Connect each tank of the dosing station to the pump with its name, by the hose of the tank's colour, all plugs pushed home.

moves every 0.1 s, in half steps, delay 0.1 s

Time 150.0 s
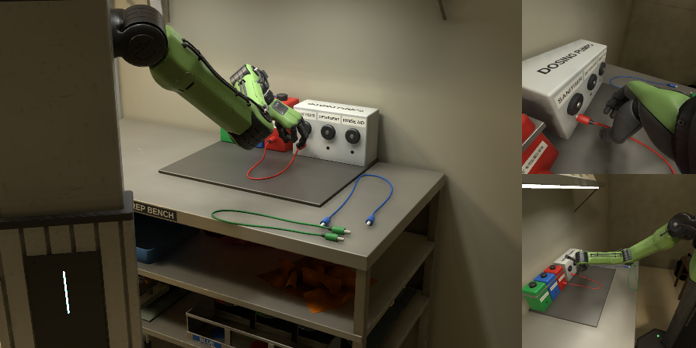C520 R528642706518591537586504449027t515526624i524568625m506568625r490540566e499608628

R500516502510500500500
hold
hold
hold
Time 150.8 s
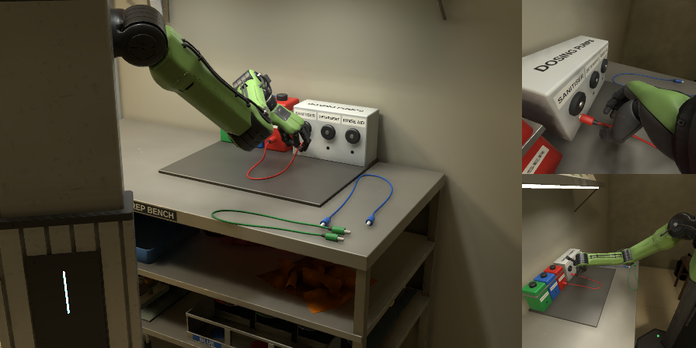C520 R530644708517591537585505448027t515526624i524568625m506568625r490540566e498608628

R511478520473498518500
R509484518474498520500
R509504520483496519500
R509524522489496516500
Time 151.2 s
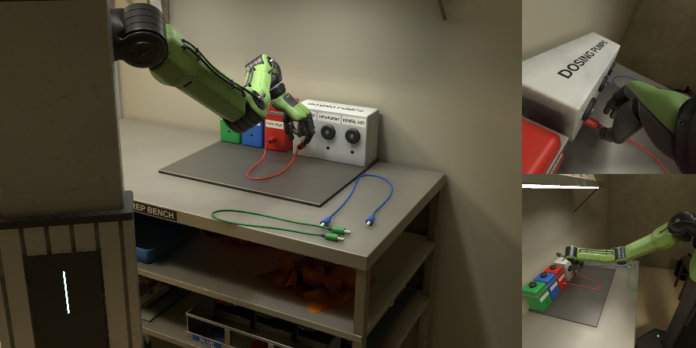C520 R532640711504598519585507448027t515526624i524568625m506568625r490540566e494601642

R505532517496496510500
R504528511501498504500t500503500i500497500m500496500
R505518505t500504500i500496500m500495500
R504506503i500496500m500495500
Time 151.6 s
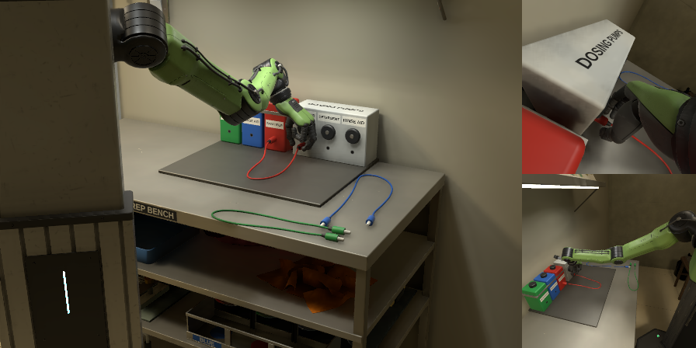C520 R533646714496599516586511450024t515527624i524567625m506566625r490540566e492598647

Rt500504500i500496500m500495500
Rt500503500i500496500m500495500
Rt500503500i500496500m500495500
Rt500503500i500496500m500495500
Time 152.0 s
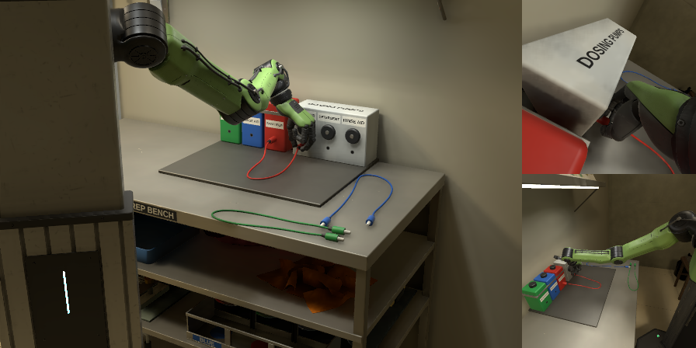C520 R533647715497599517586511450014t515531624i524562625m506560625r490540566e491598648

Rt500504500i500501500m500495500
Rt499500500i499499500m500499500
Rt501518494i498490497m500492496r500500499
R500500502t504535483i497481493m499483490r500500497
R499500506502500502500t507546472i496476488m498477485
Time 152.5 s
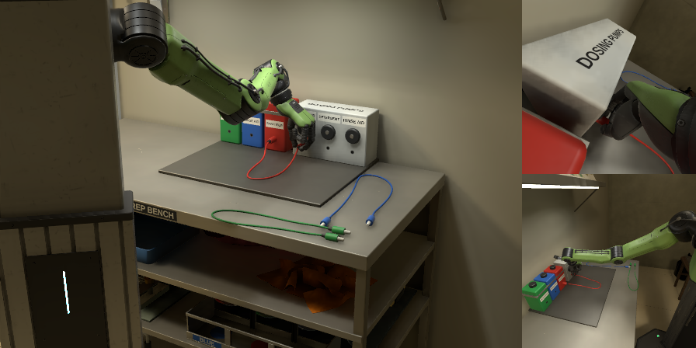C520 R533647714497599517586511450011t515533624i524561625m506557626r490540566e491598648

R500500512t507545472i495475488m498477485r500500497
R502500514504500503500m499477486r500500497
R501500518504500503500t508544472
R502500523504500503500t508545472i494474488m498476485r500500497
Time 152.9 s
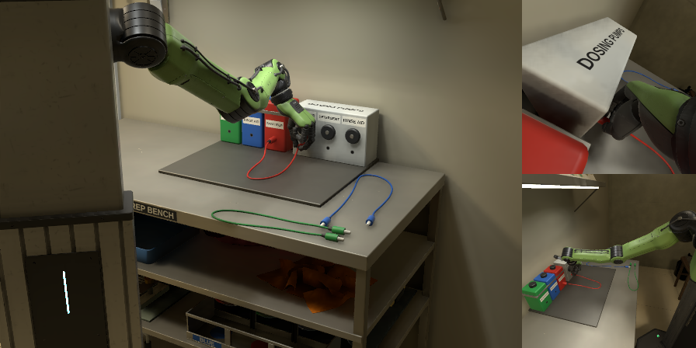C520 R533647715495598517585513449007t514536623i525559625m506556625r490541562e491597649

R502502527506498503500
R499500530506496503500m498475485r500501497
R499498530
R501498531506496501500
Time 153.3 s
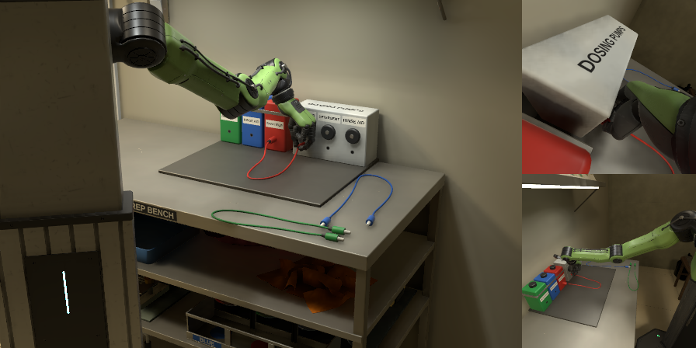C520 R533646715493598517584515449007t514536623i524560626m506557625r490541559e490595651

R502498527t508545472i494472487m498474484r500501498
hold
hold
hold
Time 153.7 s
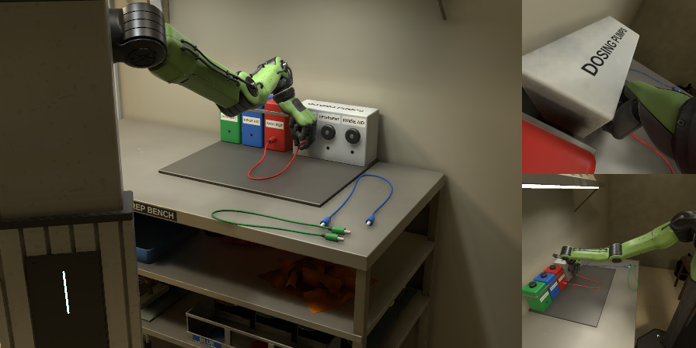C520 R534646716492598517584516449006t514538623i524561626m506557626r490542556e490594652

R499500518505496497500t507540476i495473488m498476486
R498502512t504522490i497486494m500489493r500499504
R499502506503498496500t501497500i499501498m500505498r500497507
R499504504501498496500t501488501i501506499m500510499r500497507
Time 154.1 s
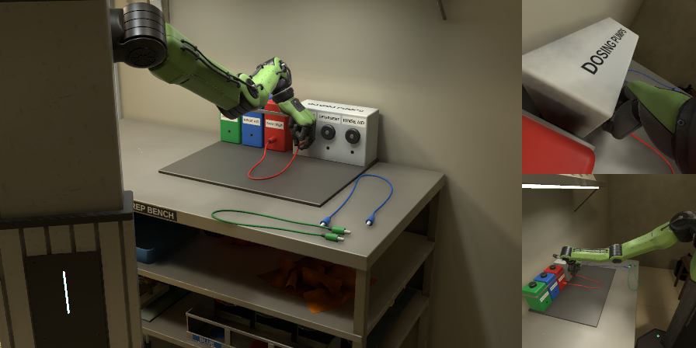C520 R534646716494598517585514449008t515537623i523562626m507558626r490542558e491595651

R500502502t500487501i500506499m500511500r500499506
Rt500488502i501505500m500509501r500501504
R502500498t500496501i500502500m500503501
R501496496500500498500m500499500
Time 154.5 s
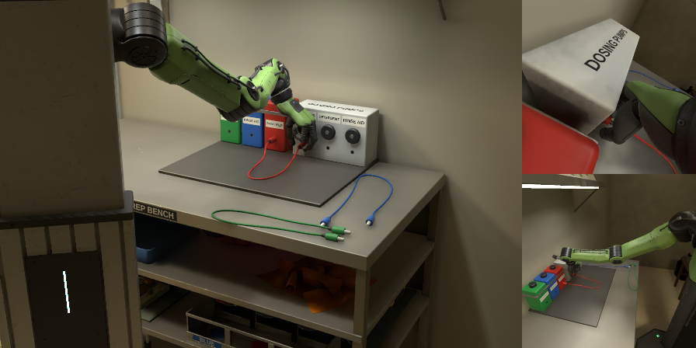C520 R533646717495598517586513450030t515524624i524569625m506570625r490540566e491597650

R492474489499502496500t500502500i500499500
R483452479497502491500
R480452462505502481500
R479464444513500470500
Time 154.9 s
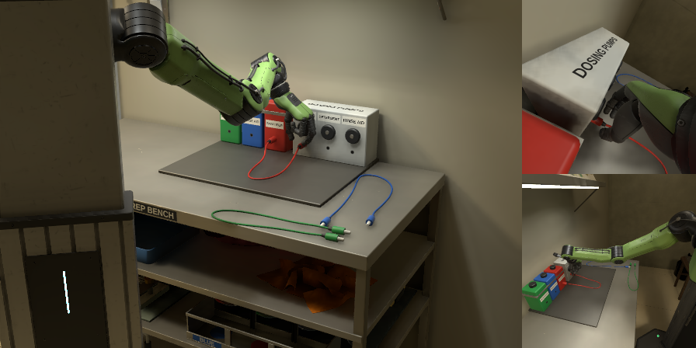C520 R532641714499599517586510449028t515525625i524568625m506568625r490540566e492598647

R509484435509492467500
R562500433497480467500
R602512435485472465500
R614512435479468464500
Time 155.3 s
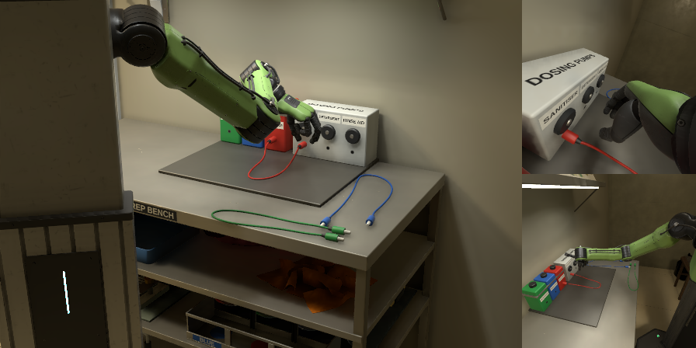C520 R539637700522595521590488457027t515526625i524568625m506568625r490540566e502603629

R611508439477464464500
R608502445475460466500
R604500456477458468500
R602498472478454472500
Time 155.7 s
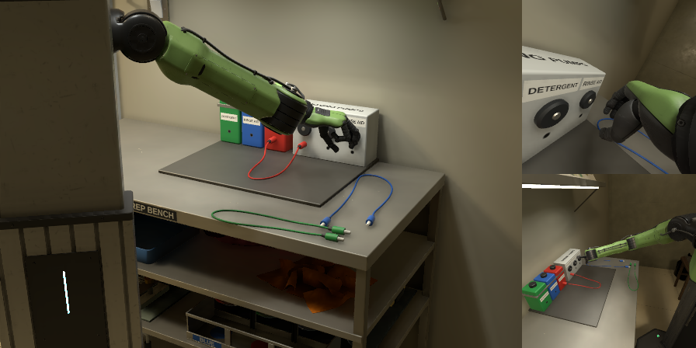C520 R564639687542590514591460487027t515526625i524568625m506568625r490540566e516594612

R593498487477450480500
R581498499478448486500
R568498507479446493500
R555498509478446496500
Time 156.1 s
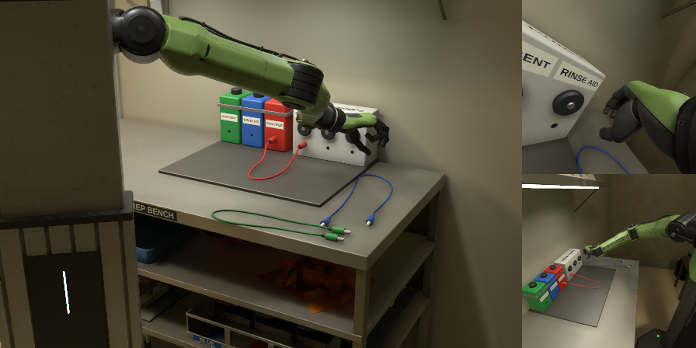C520 R583638685548586517582449527027t515526625i524568625m506568625r490540566e525578605

R543498509478446500500
R531500509477446504500
R519502505476446508500
R509502497476448510500
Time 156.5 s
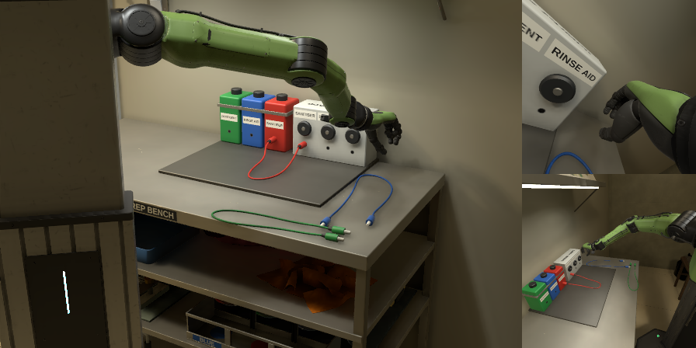C520 R591639687540590520564457564027t515526625i524568625m506568625r490540566e528566607

R500502490476448510500
R489502482476446512500
R478502474476446512500
R469504467477448515500
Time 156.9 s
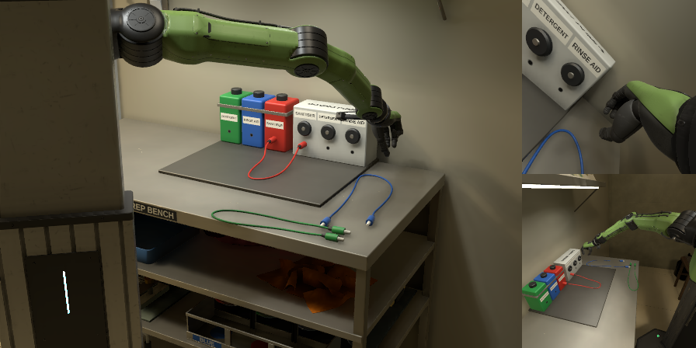C520 R590639684526595516536475590027t515526625i524568625m506568625r490540566e529561609

R460508459477448517500
R453508450477448517500
R447510443479448517500
R442512434481448519500
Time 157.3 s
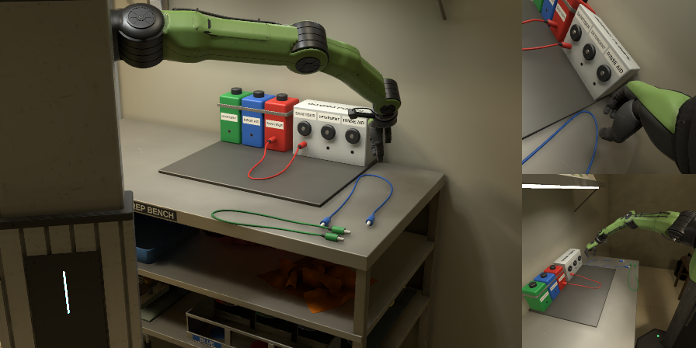C520 R582641674511599507501493600027t515526625i524568625m506568625r490540566e529559610

R439514427482448521500
R439512427484452522500
R444510432489458520500
R453506442491466517500
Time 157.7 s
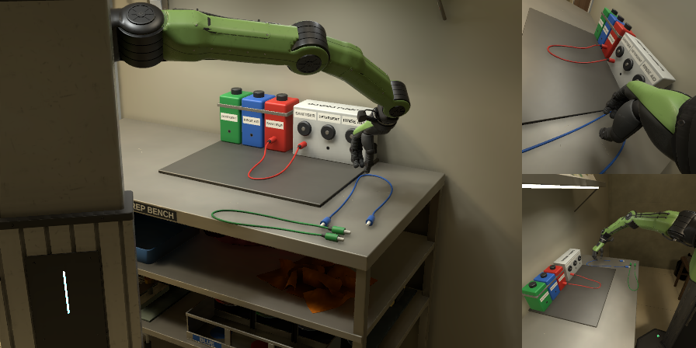C520 R569644659496600496465502594027t515526625i524568625m506568625r490540566e529559609

R468502460494478513500
R483500481
hold
R498500500500500500500
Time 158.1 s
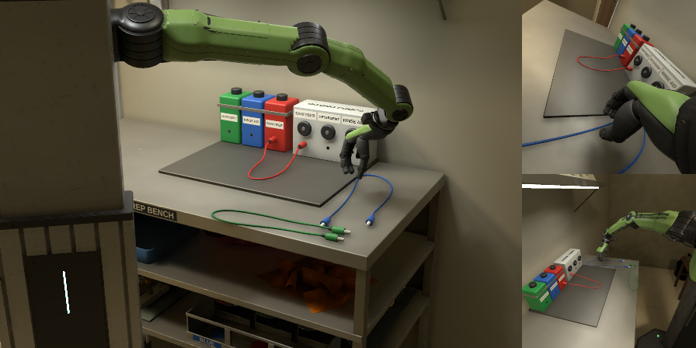C520 R564644652490599492453502588027t515526625i524568625m506568625r490540566e529560608

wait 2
B498500501
B492500506
B483500512
B473500518
